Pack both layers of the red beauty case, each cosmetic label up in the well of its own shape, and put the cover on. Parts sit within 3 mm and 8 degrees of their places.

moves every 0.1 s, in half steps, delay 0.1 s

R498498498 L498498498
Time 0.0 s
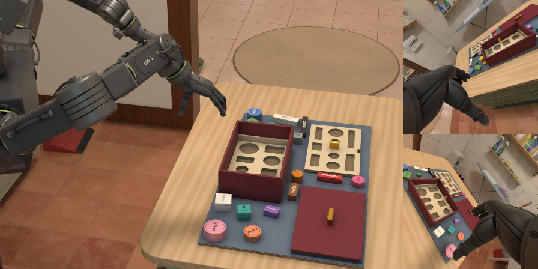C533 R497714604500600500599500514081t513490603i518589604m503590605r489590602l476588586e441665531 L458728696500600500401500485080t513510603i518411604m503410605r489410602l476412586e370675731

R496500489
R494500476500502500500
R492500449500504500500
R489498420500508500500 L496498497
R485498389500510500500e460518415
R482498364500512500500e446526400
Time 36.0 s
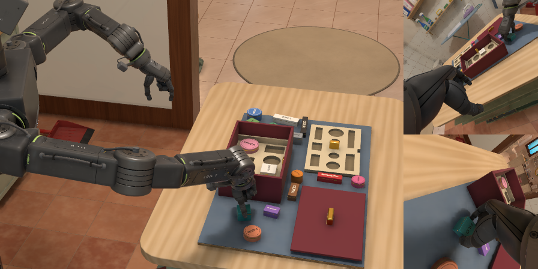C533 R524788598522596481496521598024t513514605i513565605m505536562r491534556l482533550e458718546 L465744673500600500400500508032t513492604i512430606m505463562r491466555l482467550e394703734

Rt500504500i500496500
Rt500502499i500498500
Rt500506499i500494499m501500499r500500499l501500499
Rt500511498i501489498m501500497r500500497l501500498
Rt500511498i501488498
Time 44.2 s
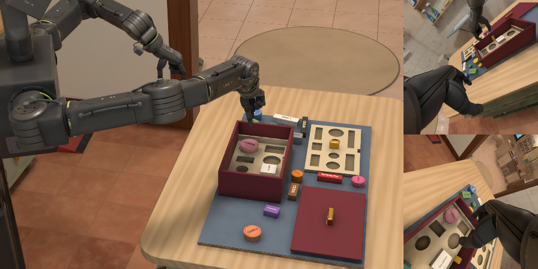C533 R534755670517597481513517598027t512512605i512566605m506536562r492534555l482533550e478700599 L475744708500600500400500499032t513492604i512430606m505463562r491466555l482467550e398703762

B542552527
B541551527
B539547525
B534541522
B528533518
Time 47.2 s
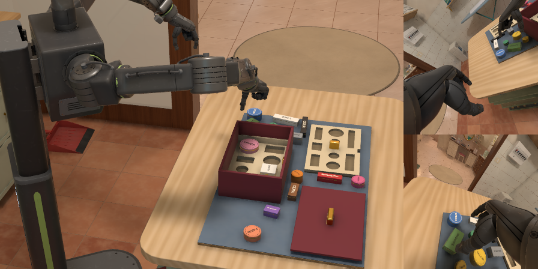C533 R534772705490598519569493572046t512499605i512579606m506536562r492534555l482533550e500699616 L482744758500600500401500487032t513492604i512430606m505463562r491466555l482467550e400703803

R496566499
R496544497
hold
R498508498
hold
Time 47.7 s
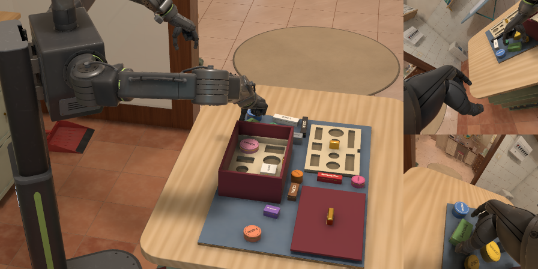C533 R534781705490598519569493572046t512499605i512579606m506536562r492534555l482533550e501705617 L482744758500600500401500487032t513492604i512430606m505463562r491466555l482467550e400703803

hold
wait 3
R498514500
R500530500
R500536500
R500528500
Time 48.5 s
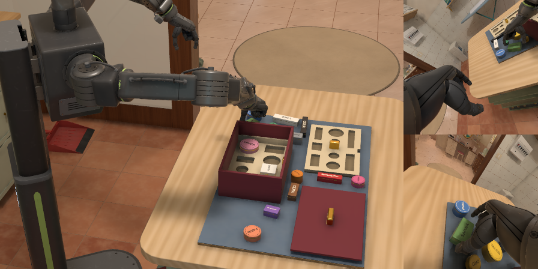C533 R534785706490598519569493572046t512499605i512579606m506536562r492534555l482533550e501708618 L482744758500600500401500487032t513492604i512430606m505463562r491466555l482467550e400703803

R498516500
hold
hold
hold
Rt500502500i500498500
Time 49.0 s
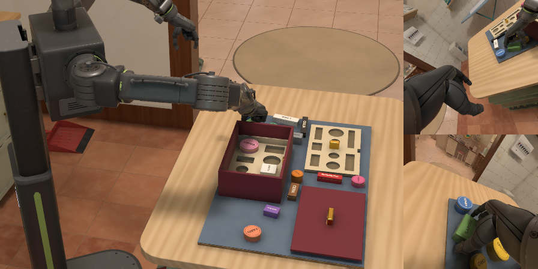C533 R534788706490598519569493572041t513502605i512576606m506536562r492534555l482533550e501710618 L482744758500600500401500487032t513492604i512430606m505463562r491466555l482467550e400703803

Rt500504500i500496500
hold
Rt500503500i500496500
Rt500503500i500496500
Rt500503500
Rt500503500i500496500
Rt500503500
Rt500499500i501500500
Rt501504500i501496500l500500499
Rt501509500i501491500m500500498r500500498l500500498
Rt501512499i501488499m500500497l501500498
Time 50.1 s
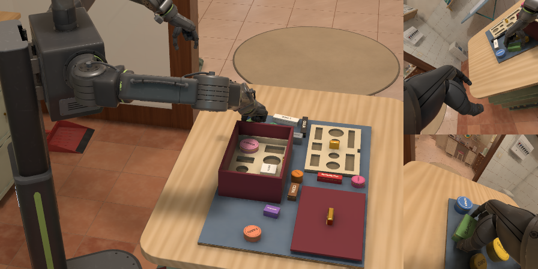C533 R534788706490598519569493572036t513505605i513572606m506536562r492534555l482533550e501710618 L482744758500600500401500487032t513492604i512430606m505463562r491466555l482467550e400703803

R496496497r500500497l501500498
R496488497t500513499i500487499m500500497l501500498
R498472498m500500497r500500498
R502446492502506500500r500500498l500500498
R504422480500514498500i501488499m500500497r500500498l500500498e495456475
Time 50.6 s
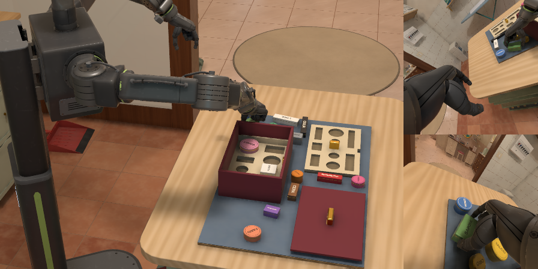C533 R534786706490598519569493572034t513507604i512570605m506536557r492534552l483533547e501709617 L482744758500600500401500487032t513492604i512430606m505463562r491466555l482467550e400703803

R512400462501528494500e489454453
R519392443500542490500m500500498r500500498l500500498e483456440
R527396426500558488500e480464437
R533412413499570485500
R536438407497576485500m500501499r499501499l500501499
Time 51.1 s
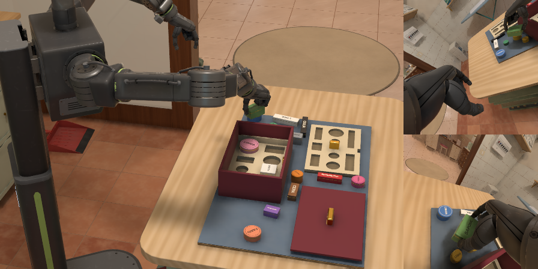C533 R538765695502598521586488550034t512507604i512570605m506536554r492534549l482533544e497699604 L482744758500600500401500487032t513492604i512430606m505463562r491466555l482467550e400703803

R536462407495578485500
R536482409493576484500
R535496415491572486500e503500507
R528510428490562488500m500501499r500501499l500501500
R523524445492548490500
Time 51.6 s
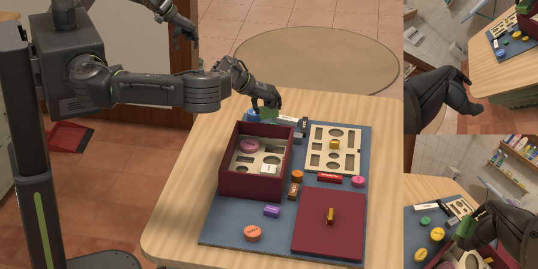C533 R547759676521597511598479498035t512507604i512570605m506537553r491534548l482534543e496699601 L482744758500600500401500487032t513492604i512430606m505463562r491466555l482467550e400703803

R513544464493530495500
R506558481496516497500
R500566492
R499562496e507528516
R498548498
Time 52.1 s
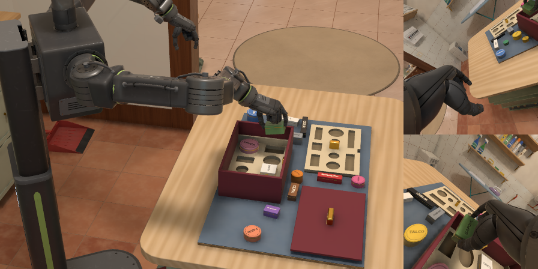C533 R550769670525597504595476481035t512507604i512570605m506538552r491535547l482535543e498705604 L482744758500600500401500487032t513492604i512430606m505463562r491466555l482467550e400703803

R498532500
R498518500
hold
hold
hold
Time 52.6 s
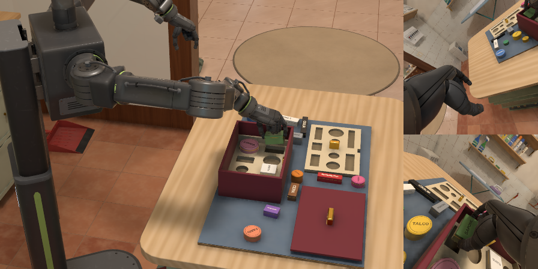C533 R550775670525597504595476481035t512507604i512570605m506538552r491535547l482535543e498707605 L482744758500600500401500487032t513492604i512430606m505463562r491466555l482467550e400703803

R498508500
R498520500
R498528500500500498500
R498528498
R498524498
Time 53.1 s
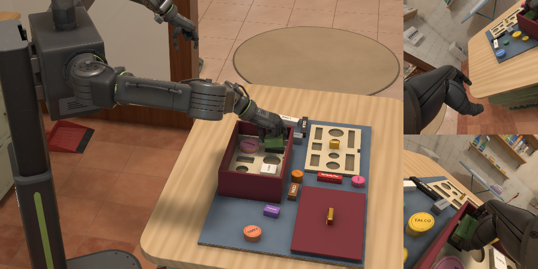C533 R550779670526597504595475481035t512507604i512570605m506538552r491535547l482535543e499709606 L482744758500600500401500487032t513492604i512430606m505463562r491466555l482467550e400703803

R496518499
R495510503
R495504505
R498502502507500503500
R499502494517500507500e495498483
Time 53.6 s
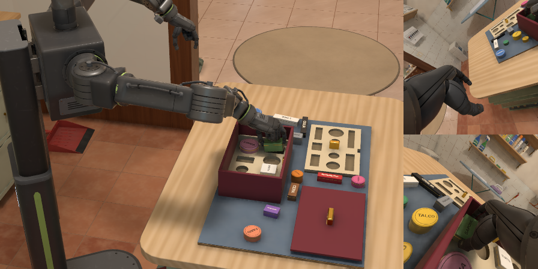C533 R549782671526597504595475481035t512507604i512570605m506538552r491535547l482535543e499711607 L482744758500600500401500487032t513492604i512430606m505463562r491466555l482467550e400703803

R502504488523500509500
R502506488523500509500
R502506492
R499506496
R498504498502500500500
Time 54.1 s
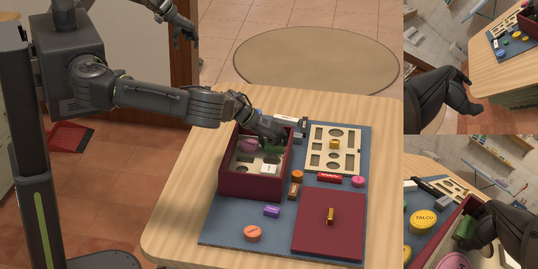C533 R550784669521596517596483478035t512507604i512570605m506538552r491535547l482535543e497712602 L482744758500600500401500487032t513492604i512430606m505463562r491466555l482467550e400703803

R498502500
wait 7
R498500500t501507500i501494500
Rt501500500i500499500
Rt500499500i500501500
R498498500t500498500i500501500
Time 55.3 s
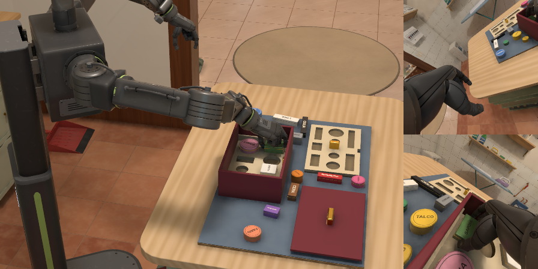C533 R550784669521596517596483478037t513505604i512572605m506538552r491535547l482535543e497712602 L482744758500600500401500487032t513492604i512430606m505463562r491466555l482467550e400703803

Rt500498500i500502500
Rt500497500i500503500
Rt500496500i500504500
hold
Ri500501500
hold
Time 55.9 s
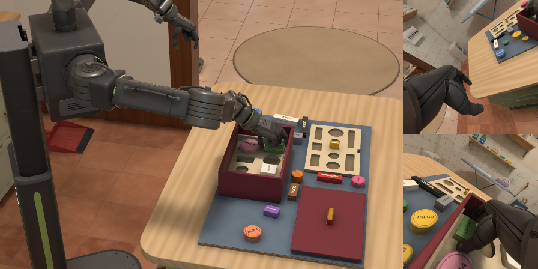C533 R550784670521596517596483478044t513501604i512576605m506538552r491535547l482535543e497712602 L482744758500600500401500487032t513492604i512430606m505463562r491466555l482467550e400703803

R498492500t499499500
R498482500
R498460500t500501500m500499502r500500501l500500501
R498434498m500499505r500500503
R497412504m500500506r500499503l500498504e496454489 Le502502500
R495398515498498502500t500501500m500500505r500499506l500499503e498446500
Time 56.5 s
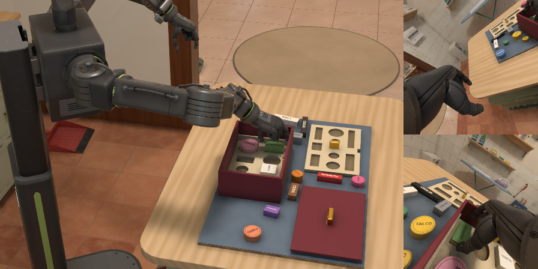C533 R550775670521596517596483478043t512501604i512576605m506537557r492535550l481534545e497708600 L482744758500600500401500487032t513492604i512430606m505463562r491466555l482467550e400703803

R490404541497494506500m500500505r500499504l501498503e506444524
R482422570492488509500m500499504r500500504l501499503
R478448602490484510500
R473470627487480514500
R468488643487478516500r500500501l500500501e522482629
